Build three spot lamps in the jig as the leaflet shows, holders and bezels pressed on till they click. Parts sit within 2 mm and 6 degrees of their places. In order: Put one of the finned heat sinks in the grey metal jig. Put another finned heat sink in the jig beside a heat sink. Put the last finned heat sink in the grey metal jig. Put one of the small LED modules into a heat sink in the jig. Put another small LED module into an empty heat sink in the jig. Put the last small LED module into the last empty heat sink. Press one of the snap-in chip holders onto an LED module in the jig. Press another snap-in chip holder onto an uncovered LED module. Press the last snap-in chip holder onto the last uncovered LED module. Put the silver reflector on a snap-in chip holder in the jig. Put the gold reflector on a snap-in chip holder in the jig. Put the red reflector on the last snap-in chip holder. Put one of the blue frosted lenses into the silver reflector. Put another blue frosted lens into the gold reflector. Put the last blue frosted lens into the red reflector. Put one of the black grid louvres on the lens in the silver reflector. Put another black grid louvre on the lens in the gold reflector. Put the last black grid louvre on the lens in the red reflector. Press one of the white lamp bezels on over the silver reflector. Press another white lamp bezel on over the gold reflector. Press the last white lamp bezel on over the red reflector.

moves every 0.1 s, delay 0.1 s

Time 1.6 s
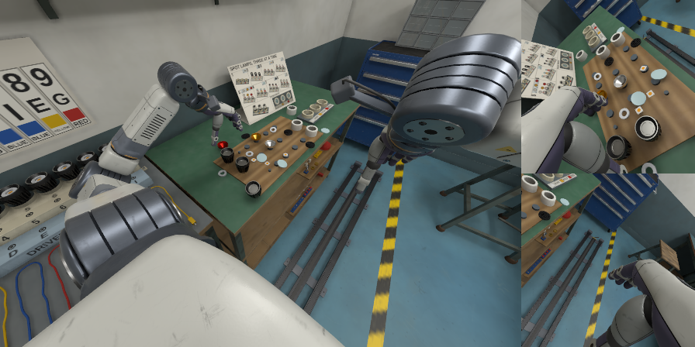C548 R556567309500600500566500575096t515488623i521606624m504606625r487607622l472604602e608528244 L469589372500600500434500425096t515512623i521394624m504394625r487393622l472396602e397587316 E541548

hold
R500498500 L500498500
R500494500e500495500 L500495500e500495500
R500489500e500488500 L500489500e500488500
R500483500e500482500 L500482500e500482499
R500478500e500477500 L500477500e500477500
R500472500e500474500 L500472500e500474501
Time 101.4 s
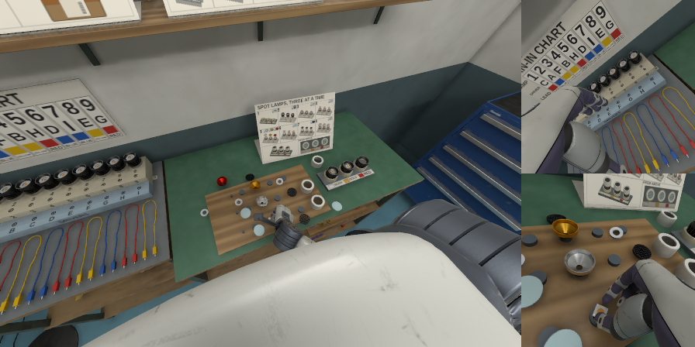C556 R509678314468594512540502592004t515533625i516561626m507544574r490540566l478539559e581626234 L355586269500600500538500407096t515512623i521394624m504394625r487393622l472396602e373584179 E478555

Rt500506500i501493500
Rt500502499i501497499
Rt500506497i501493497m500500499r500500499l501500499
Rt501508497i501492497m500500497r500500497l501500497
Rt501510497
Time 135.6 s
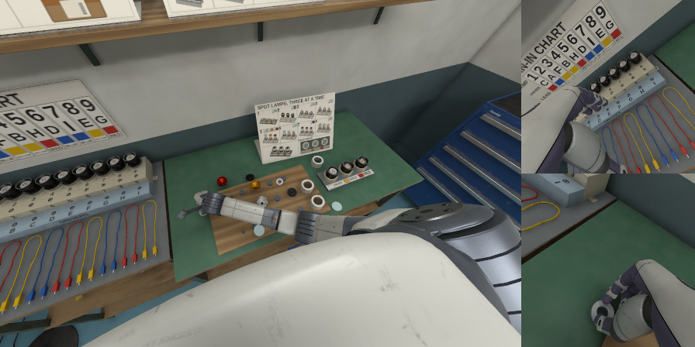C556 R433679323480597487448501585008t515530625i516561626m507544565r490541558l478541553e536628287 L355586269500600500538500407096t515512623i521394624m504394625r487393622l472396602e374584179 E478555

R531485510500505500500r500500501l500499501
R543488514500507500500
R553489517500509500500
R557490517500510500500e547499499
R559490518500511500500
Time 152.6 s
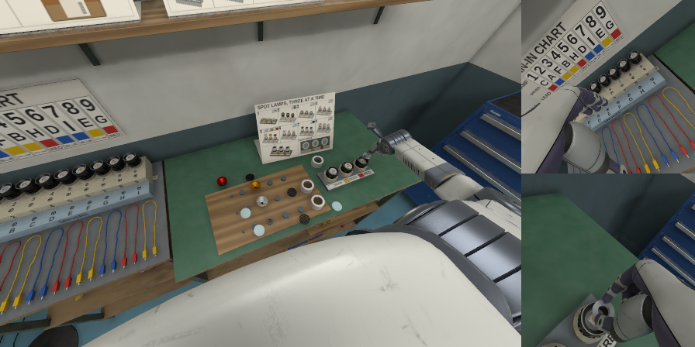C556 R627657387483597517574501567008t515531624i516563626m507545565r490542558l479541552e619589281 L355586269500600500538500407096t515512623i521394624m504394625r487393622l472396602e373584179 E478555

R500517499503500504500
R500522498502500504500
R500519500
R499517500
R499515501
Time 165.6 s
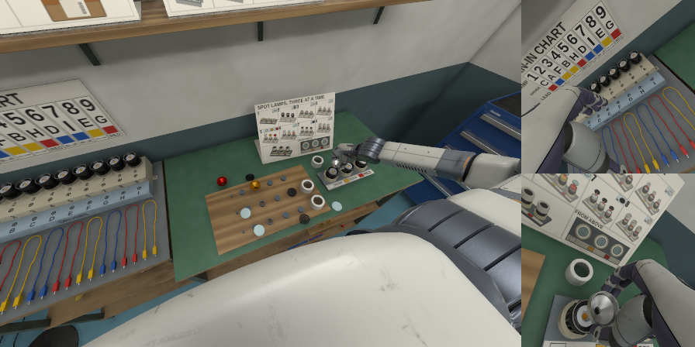C556 R585654370500600500497500600045t516516624i524576625m506576625r490543556l478542551e626565286 L355586269500600500538500407096t515512623i521394624m504394625r487393622l472396602e373584179 E478555

R500516498502500499500
R500523498t500511499i500494499
R500522500
R500517500
R500511500
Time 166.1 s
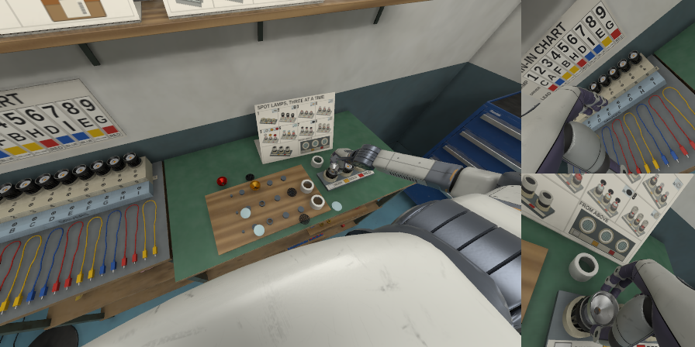C556 R585662370501600502497498600045t515516624i524576625m506576625r490543556l478542551e625574283 L355586269500600500538500407096t515512623i521394624m504394625r487393622l472396602e373584179 E478555

R500505500
R500502500
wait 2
Rt500508499i499496500m500497499
R500500500t500503500i500499500m500499500
Rt500499500i500501500m500501500
Rt500497500i500503500m500503500
Rt500495500i500505500m500505500
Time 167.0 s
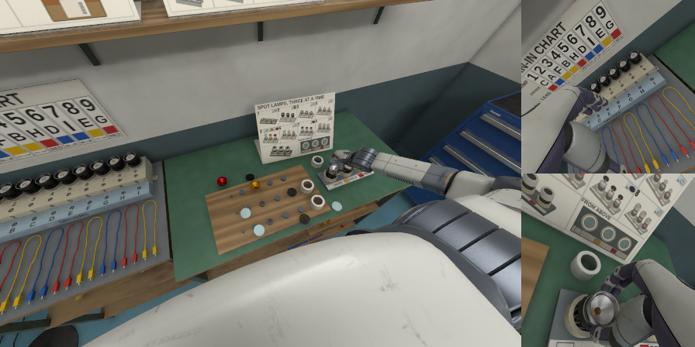C556 R585664370501600502497498600047t515515624i524577625m506577625r490543556l478542551e624577282 L355586269500600500538500407096t515512623i521394624m504394625r487393622l472396602e373584179 E478555

Rt500493500i500507500m500507500r500498503l500498504
Rt500496500m500505500r500498506l500499503
Rr500498506l501498506
Ri499501500r500500502l501500503
R500495500t500499500i499501500m500501500r500500502l500500503
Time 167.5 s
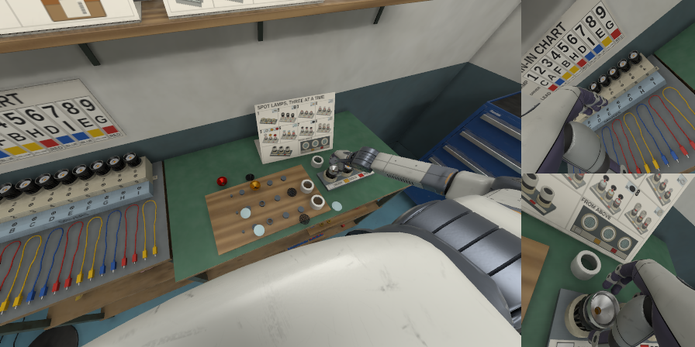C556 R585664370501600502497498600060t515509624i524584625m506584625r490541562l478540556e624577282 L355586269500600500538500407096t515512623i521394624m504394625r487393622l472396602e373584179 E478555

R500486500r500499503l500500502e504481505
R495479499
R486478498r500500502
R473484495r500500501l500500501
R460490494
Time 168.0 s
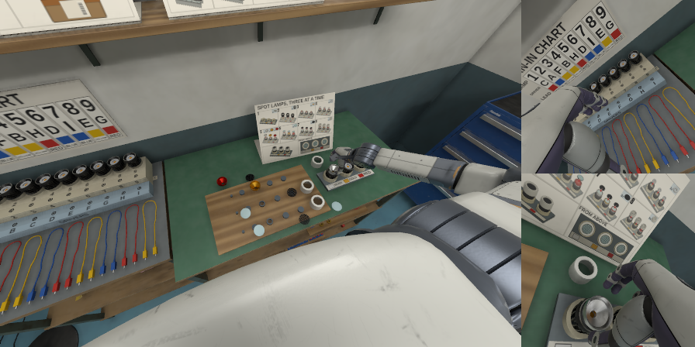C556 R583658370501600502497498600062t515508624i523585625m506585625r490540565l478540558e625571284 L355586269500600500538500407096t515512623i521394624m504394625r487393622l472396602e373584179 E478555

R449496492r500500501
R443498491499500500500l501499501
R441498490
R441499491
R441501491
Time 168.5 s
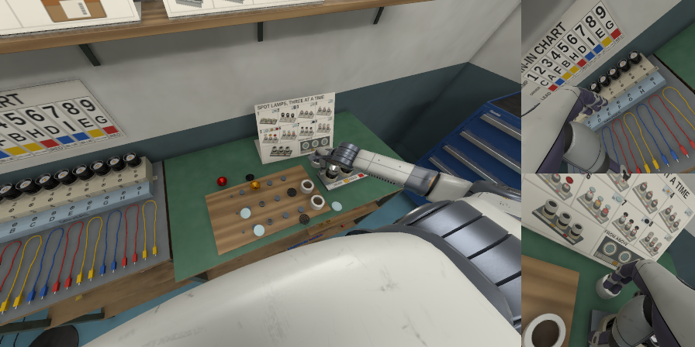C556 R557655365501600501497499600062t515508624i523585625m506585625r490540566l479539560e616591285 L355586269500600500538500407096t515512623i521394624m504394625r487393622l472396602e373584179 E478555

R441503491500500501500
R441505490
R441506490e459536512
R442508491499500500500
R442509491
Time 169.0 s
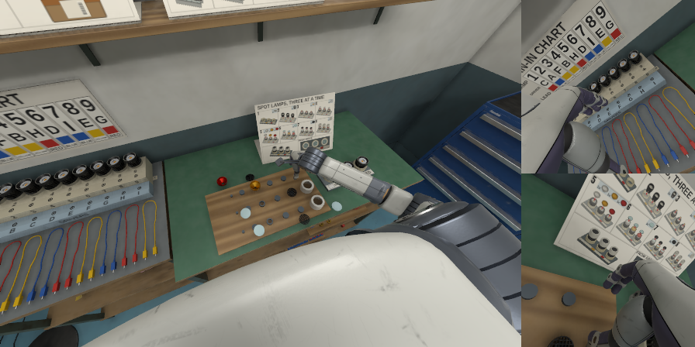C556 R532657361500600501497499600062t515508624i523585625m506585625r490540566l479539560e602607288 L355586269500600500538500407096t515512623i521394624m504394625r487393622l472396602e373584179 E478555

R442511491
R442512490
R445512491500500501500
R449512492
R458510493e464510505
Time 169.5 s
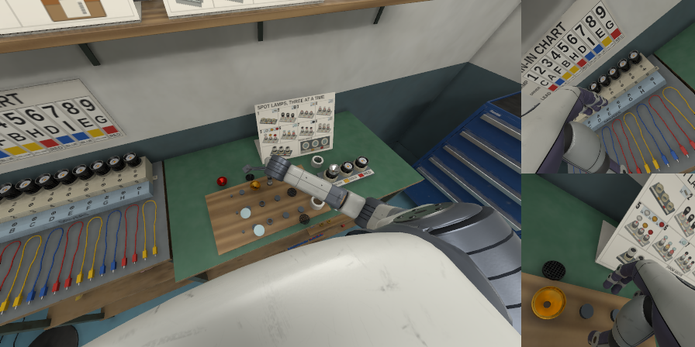C556 R504661357500600500497500600062t515508624i523585625m506585625r490540566l479539560e579620292 L355586269500600500538500407096t515512623i521394624m504394625r487393622l472396602e373584179 E478555

R468508495
R481505497
R492503498
hold
R500499500
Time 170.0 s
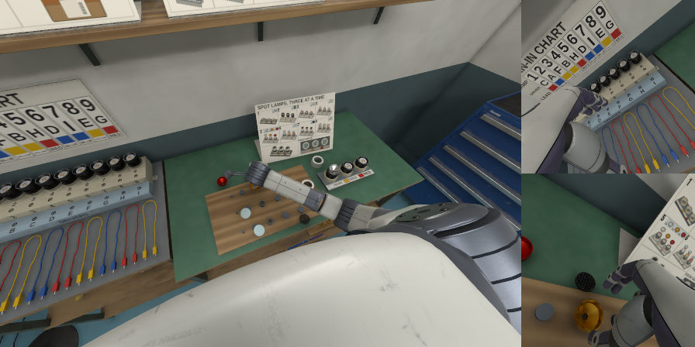C556 R490665354500600500497500600062t515508624i523585625m506585625r490540566l479539560e567624293 L355586269500600500538500407096t515512623i521394624m504394625r487393622l472396602e374584179 E478555

hold
R500501500
R501507501
R502514500
R501520500
R501524500
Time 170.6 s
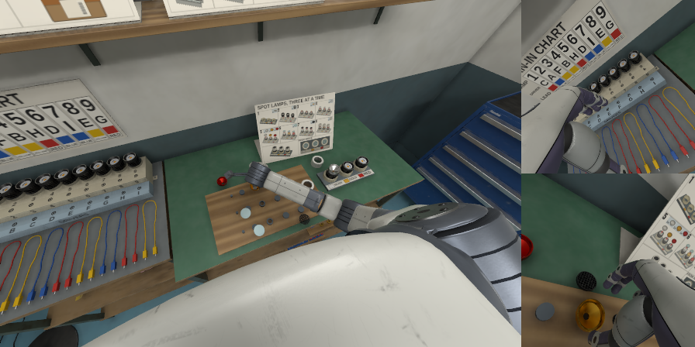C556 R491667354500600500497500600062t515508624i523585625m506585625r490540566l479539560e567624293 L355586269500600500538500407096t515512623i521394624m504394625r487393622l472396602e374584179 E478555

R500522500
R500518500
R500509500500500500500
hold
hold
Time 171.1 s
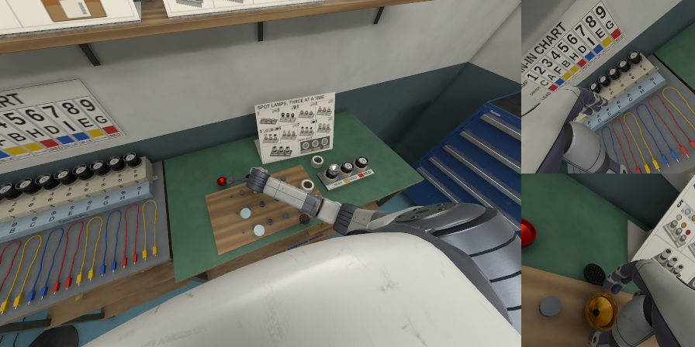C556 R491676354500600500497500600062t515508624i523585625m506585625r490540566l479539560e566625291 L355586269500600500538500407096t515512623i521394624m504394625r487393622l472396602e374584179 E478555

Rt500506500i500494500m500494500
Rt500512500i500488500m500488500
Rt500512500i500488500m500488500
Rt500511500i500493500m500493500
Rt501502500i500499500m500500499
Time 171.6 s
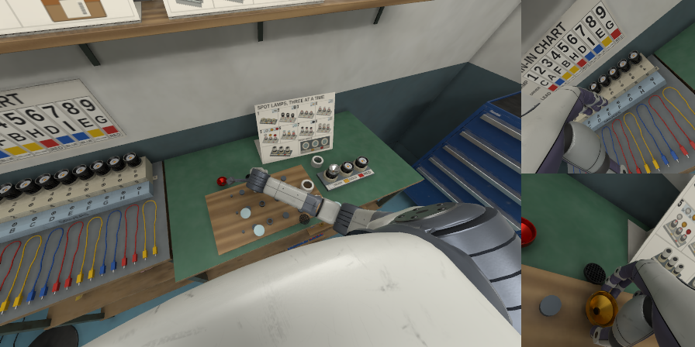C556 R491676354500600500497500600046t514515625i524576626m506575626r490540566l479539560e566625291 L355586269500600500538500407096t515512623i521394624m504394625r487393622l472396602e373584179 E478555

Rt501506499i500497499m500499499r500501498l500501498
Rt501510498i499495499m500496499r500500497l500500497
Rr500500497l501500497
Rt501511498i499493499m500494499r500500497l501500497
Rr500500497
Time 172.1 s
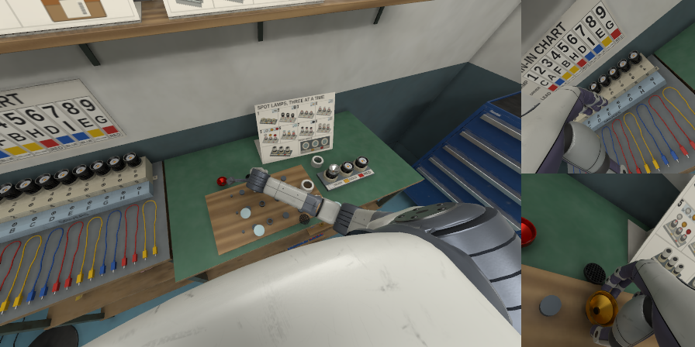C556 R491676354500600500497500600045t515516624i523576625m506576625r490540563l479539557e566625291 L355586269500600500538500407096t515512623i521394624m504394625r487393622l472396602e373584179 E478555

Rr500500497l500500498
Rm500495499r500500497l500500498
R500499500
R500497500t500511499r500501497l500501498
R500493500
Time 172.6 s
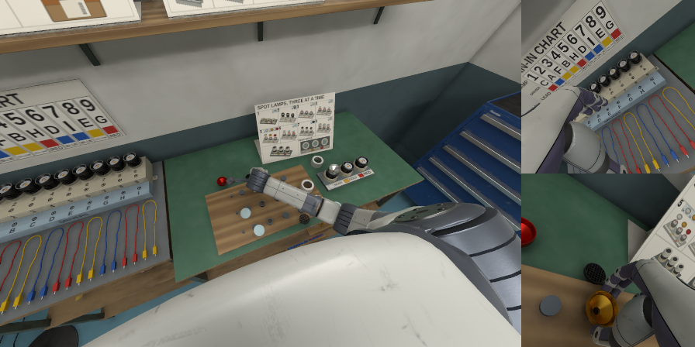C556 R491676354500600500497500600045t515516624i523576625m506575625r491540559l479539554e566625291 L355586269500600500538500407096t515512623i521394624m504394625r487393622l472396602e373584179 E478555

R500490500
R503487501r499501499l500501499
R510485502500501500500
R522485505500502500500
R536485507500503500500r500501499l500501499e530489502
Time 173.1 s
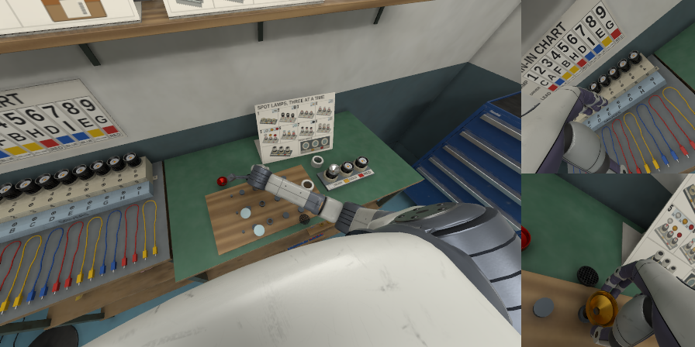C556 R493670355500600500498500600045t515515624i523576625m506575625r490541557l478541552e568624291 L355586269500600500538500407096t515512623i521394624m504394625r487393622l472396602e374584179 E478555

R547485509500503500500
R554485511500504500500
R556485512499504500500
R558486512499505500500
R558486512500505500500
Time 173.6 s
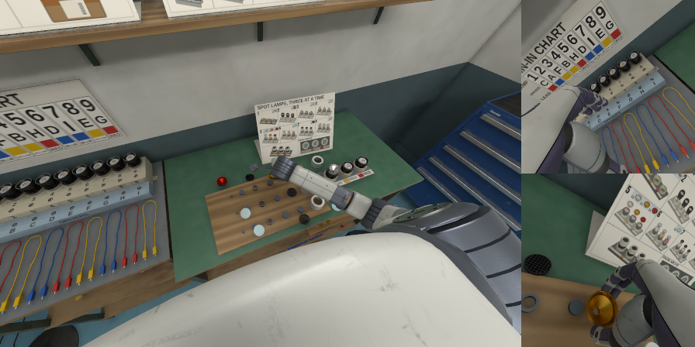C556 R516663360500600500504500600045t515515624i523576625m506575625r490542556l478542551e585618291 L355586269500600500538500407096t515512623i521394624m504394625r487393622l472396602e373584179 E478555

R558487512500506500500e540474495
R558488512500506499500e539471495
R558489512500506499500
R558490512500506500500
R558489512500506500500
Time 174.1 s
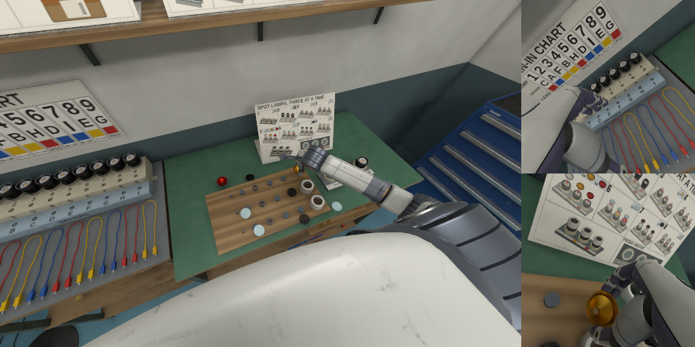C556 R547657366500600500514500599045t515515624i523576625m506575625r490542556l478542551e607603287 L355586269500600500538500407096t515512623i521394624m504394625r487393622l472396602e373584179 E478555

R558489512500506500500
R558490512500505499500
R559492512500505500500e526462495
R559494512500505500500e523462496
R559496512500505500500e519464496
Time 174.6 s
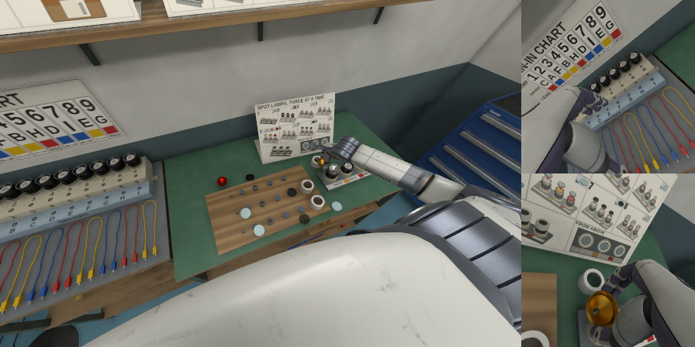C556 R572653371500600500522500597045t515515624i523576625m506575625r490542556l478542551e618589284 L355586269500600500538500407096t515512623i521394624m504394625r487393622l472396602e374584179 E478555

R559498512500505499500e514469497
R557501512500505499500e511474498
R552504511500504500500
R544505509500503500500
R532505507500502500500
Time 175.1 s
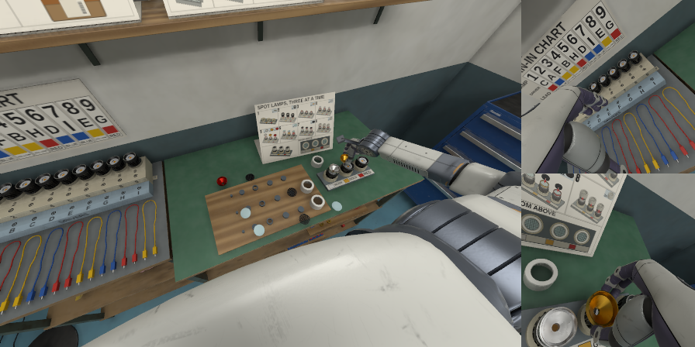C556 R600653377500600499530501595045t515515624i523576625m506575625r490542556l478542551e625574283 L355586269500600500538500407096t515512623i521394624m504394625r487393622l472396602e373584179 E478555

R520504504
R509502502
hold
hold
hold
R500508499501501498500
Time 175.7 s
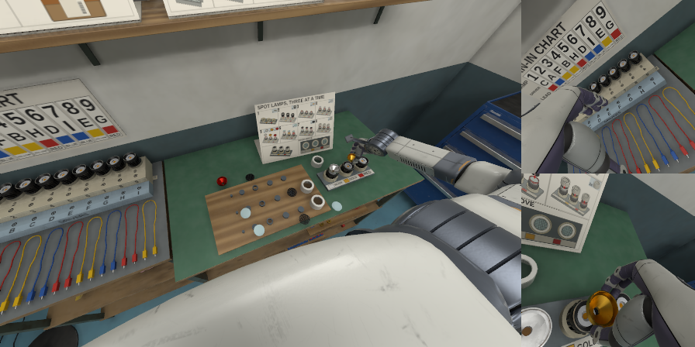C556 R606654378500600499531501595045t515515624i523576625m506575625r490542556l478542551e625573283 L355586269500600500538500407096t515512623i521394624m504394625r487393622l472396602e373584179 E478555

R501516499501501496500
R501522499
R500521501
R500517500
R500512500
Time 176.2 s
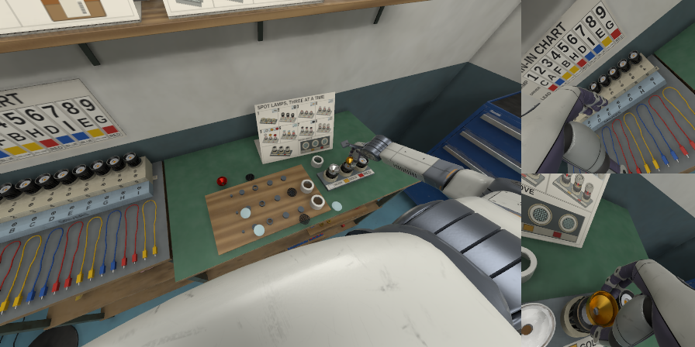C556 R606661378503600500532499595045t515515624i523576625m506575625r490542556l478542551e623581282 L355586269500600500538500407096t515512623i521394624m504394625r487393622l472396602e373584179 E478555

hold
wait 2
R500501500
hold
Rt501505500i500497500m500498500
R500500500t501500500i500500501m500499500
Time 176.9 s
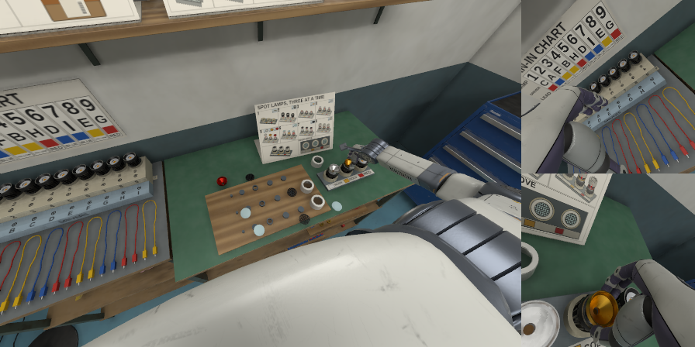C556 R606664378503600500532498595045t514515624i523576625m506575625r490542556l478542551e622583282 L355586269500600500538500407096t515512623i521394624m504394625r487393622l472396602e373584179 E478555

Rt500498500i500502500m500502500
R500499500t500496500i500504500m500504500
Rt500493500i500508499m500509500r500499502l500499501
R500499500t500496500r500497503l501498505
Ri500504500r500499506l500499503
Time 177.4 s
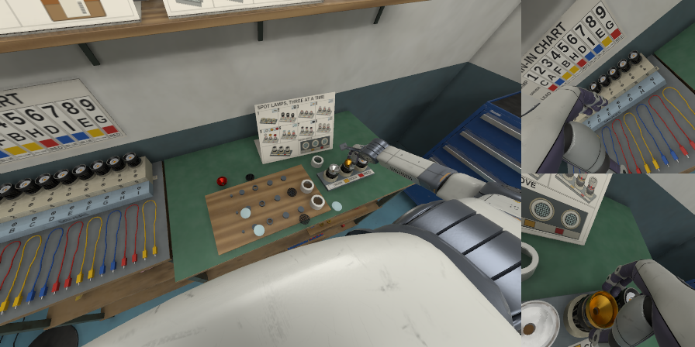C556 R606664378503600500532499595058t515509624i524582625m506582625r490541557l478541552e622583282 L355586269500600500538500407096t515512623i521394624m504394625r487393622l472396602e373584179 E478555

Rm500501500r500500504l501498504
Rr500500503l501498503
R500499500m500501500r500500502l501499503
R499491500r500500502
R497482500i500501500r500500502l500500502
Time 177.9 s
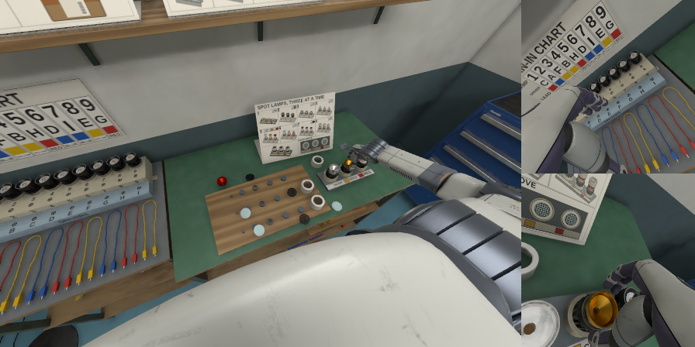C556 R606663378503600500532499595061t515509624i524585626m506585625r490540563l479539557e622583282 L355586269500600500538500407096t515512623i521394624m504394625r487393622l472396602e373584179 E478555

R489478499500499500500r500500502
R478482497500497500500r500500502
R463489496500496500500
R451494495500495500500
R443498495500494501500
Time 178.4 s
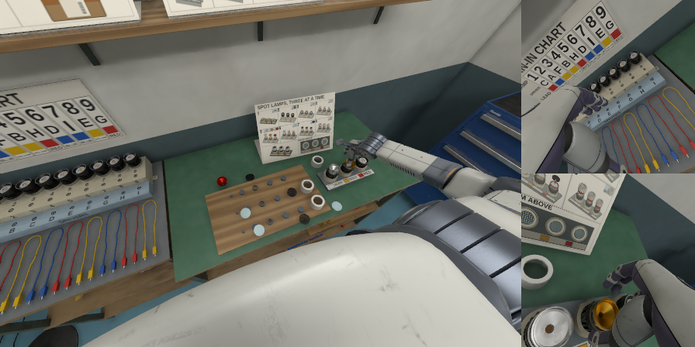C556 R596656377504600501528498596062t515509624i524586626m506585625r490540566l479539559e623579283 L355586269500600500538500407096t515512623i521394624m504394625r487393622l472396602e373584179 E478555

R440499494500493501500
R439500494499492500500e483525509
R439500494499492500500e480526511
R439500494500492501500e477527512
R439501494500492501500e475529511
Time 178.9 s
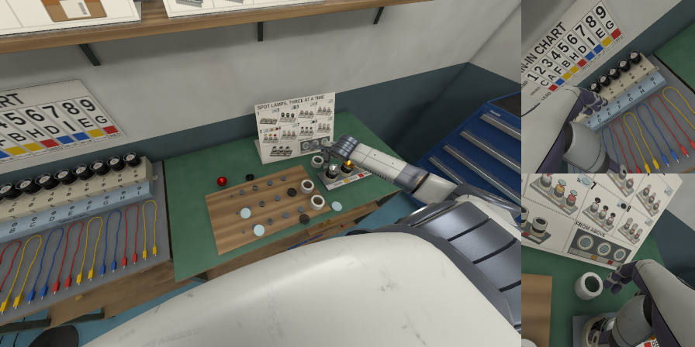C556 R568655374503600501517499599062t515509624i524586626m506585625r490540566l479539559e616591286 L355586269500600500538500407096t515512623i521394624m504394625r487393622l472396602e373584179 E478555

R440501494500492501500e473527512
R439502494499491500500
R439503494499491500500
R439503494500491500500
R440504494500491501500
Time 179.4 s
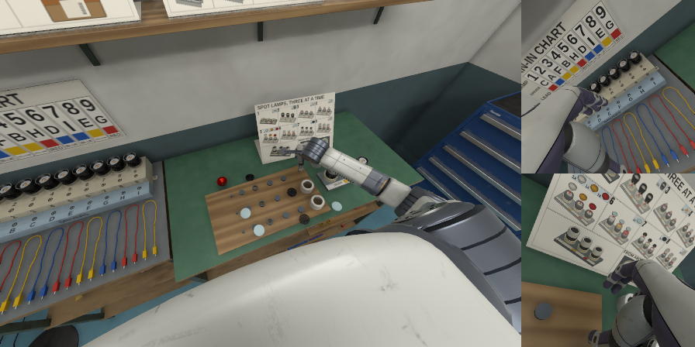C556 R536656371503600501501499600062t515509624i524586626m506585625r490540566l479539559e599607293 L355586269500600500538500407096t515512623i521394624m504394625r487393622l472396602e373584179 E478555

R440504494500491501500
R440505494500491501500
R440506494500492501500
R440507494499492501500e459514513
R440508494500492501500e458511513
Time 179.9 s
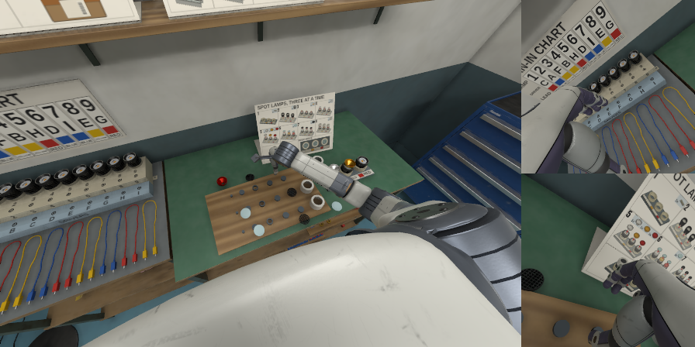C556 R510658368501600501488500599062t515509624i524586626m506585625r490540566l479539559e584615297 L355586269500600500538500407096t515512623i521394624m504394625r487393622l472396602e373584179 E478555

R440508494500491500500
R440509494500491500500
R440508494500492501500
R440509494500493501500
R440510494500493501500
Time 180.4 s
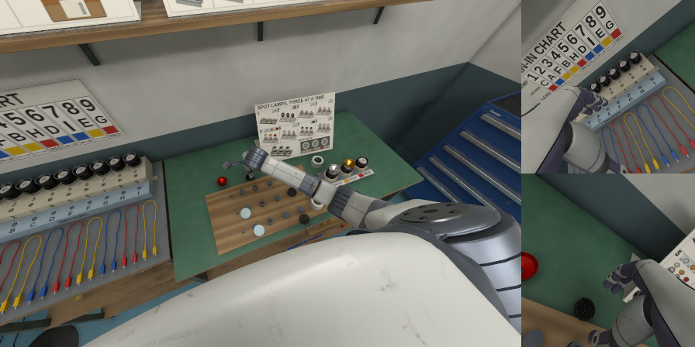C556 R481662365501600500475500597062t515509624i524586626m506585625r490540566l479539559e563619302 L355586269500600500538500407096t515512623i521394624m504394625r487393622l472396602e373584179 E478555

R441510494500493500500
R444510494500494501500e456496505
R450509495500495501500
R461507496500496501500
R473505497500497500500
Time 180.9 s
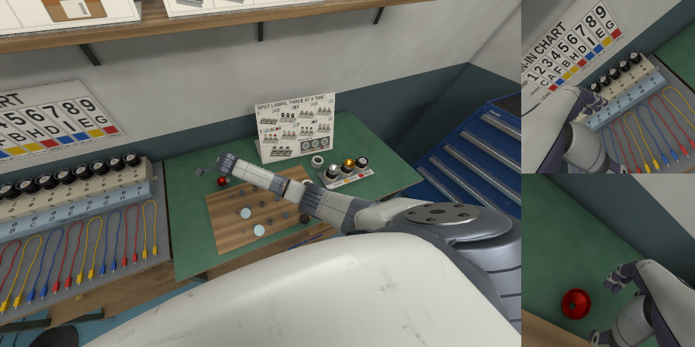C556 R455667363500600500465500594062t515509624i524586626m506585625r490540566l479539559e541619304 L355586269500600500538500407096t515512623i521394624m504394625r487393622l472396602e374584179 E478555

R486502498
hold
hold
hold
hold
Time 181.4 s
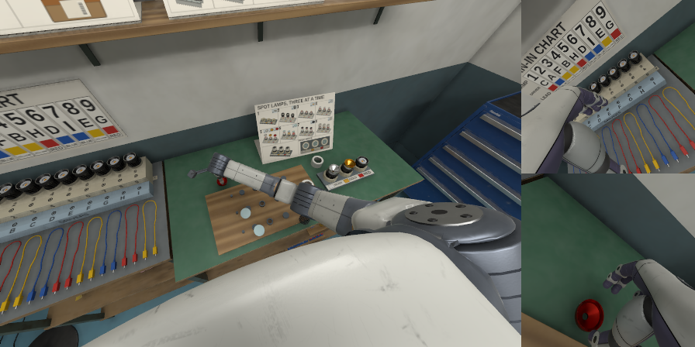C556 R449668362501600500463500593062t515509624i524586626m506585625r490540566l479539559e534618304 L355586269500600500538500407096t515512623i521394624m504394625r487393622l472396602e373584179 E478555

R501507501
R501514501
R502521500
R501524500
R501522499500500501500
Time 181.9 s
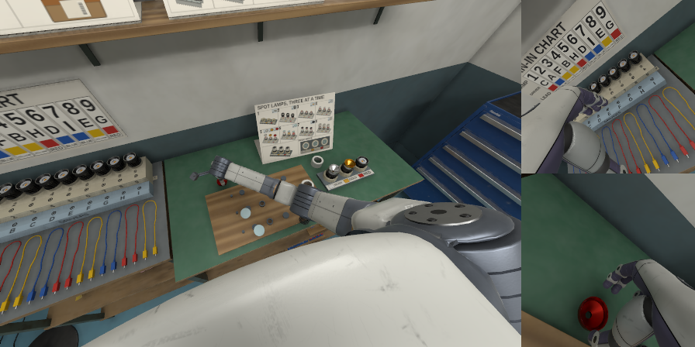C556 R450675362501600500463501593062t515509624i524586626m506585625r490540566l479539559e534619303 L355586269500600500538500407096t515512623i521394624m504394625r487393622l472396602e374584179 E478555

R500517500
R500509500
hold
hold
hold
Rt500512500i500489500m500488500
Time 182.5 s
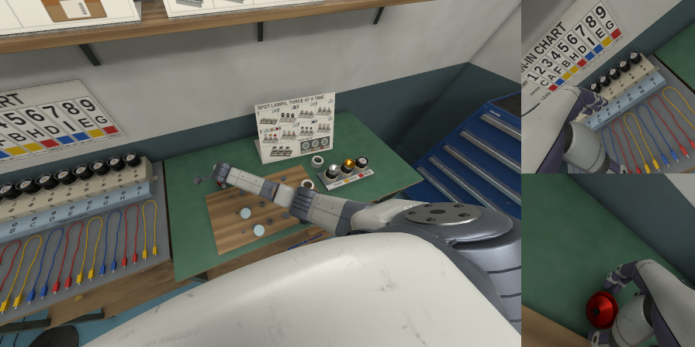C556 R450679362500600500463500593062t515509624i524586626m506585625r490540566l479539559e533619302 L355586269500600500538500407096t515512623i521394624m504394625r487393622l472396602e374584179 E478555

hold
Rt500511500i500488500m500488500
Rt501500500i500499500m500500499
Rt501505499i499498499m500499499r500500499
Rt501511498i499497499m500497498r500500497l501501498
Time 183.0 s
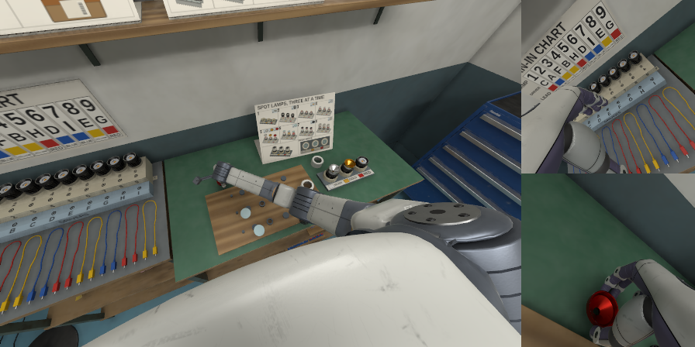C556 R450679362500600500463500593047t515515625i524577626m506576625r490540566l479539559e533619302 L355586269500600500538500407096t515512623i521394624m504394625r487393622l472396602e374584179 E478555

Ri499496499m500496499
Ri500494499m500495499r500500497l501500497
Rt500510499i500493499r500500497l500500498
Rr500500497l500500498
Rr500500497l500500498
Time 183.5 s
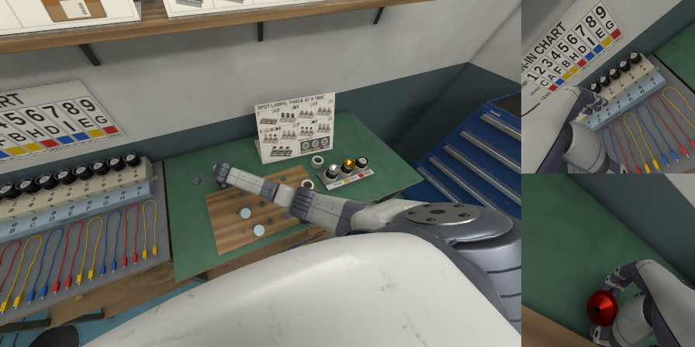C556 R450679362500600500463500593045t515516624i524577625m506576625r490540561l479539555e533619302 L355586269500600500538500407096t515512623i521394624m504394625r487393622l472396602e374584179 E478555

hold
R500498500r500501497l500501498
R500495500
R500491500
R501489500r499501499l500501498
R509489501500501500500
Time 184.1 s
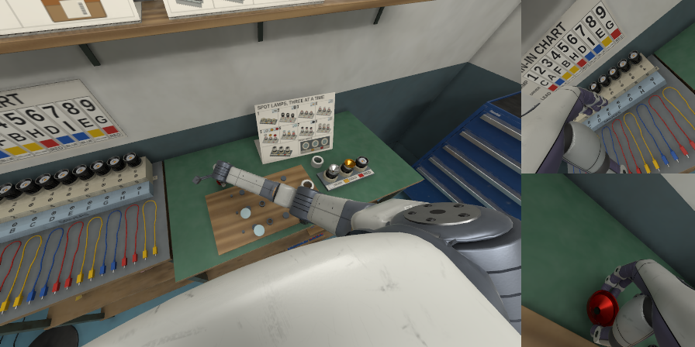C556 R450678362500600500463500593045t515516624i524577625m506576625r490541558l479540553e534619302 L355586269500600500538500407096t515512623i521394624m504394625r487393622l472396602e374584179 E478555

R519489503500502500500
R534490505500504500500r500501499l500501499e531503503
R545489506500505500500
R555489507500506499500
R557488508500507500500
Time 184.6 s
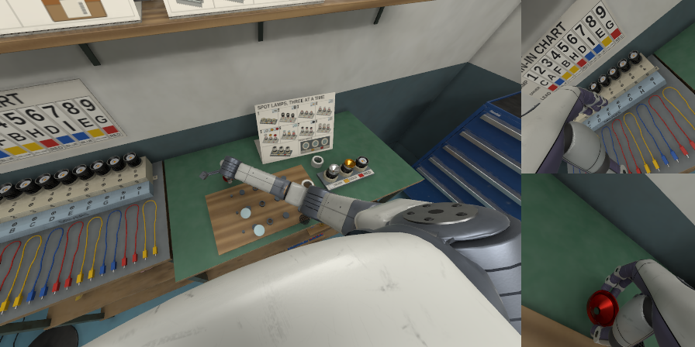C556 R461672364500600500467500595045t515516624i524577625m506576625r490542556l478542551e545620303 L355586269500600500538500407096t515512623i521394624m504394625r487393622l472396602e374584179 E478555

R559488508500508500500
R559489508500508500500
R560489508500508499500e546492496
R560489508499508499500
R560489508499509500500
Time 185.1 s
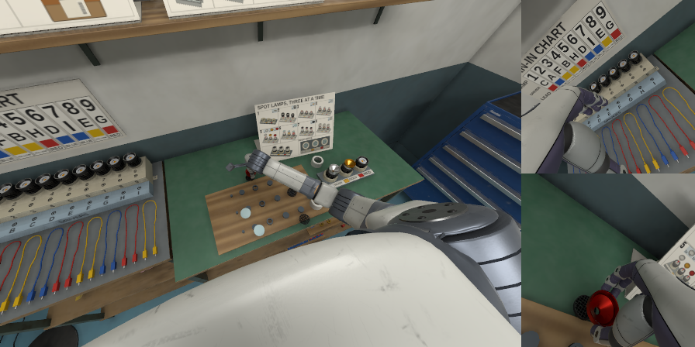C556 R489667368500600501479499598045t515516624i524577625m506576625r490542556l478542551e566620300 L355586269500600500538500407096t515512623i521394624m504394625r487393622l472396602e374584179 E478555

R560490508500509500500
R559490508500510500500
R559490508500510500500
R560491508500510500500e539481492
R560491508500509500500
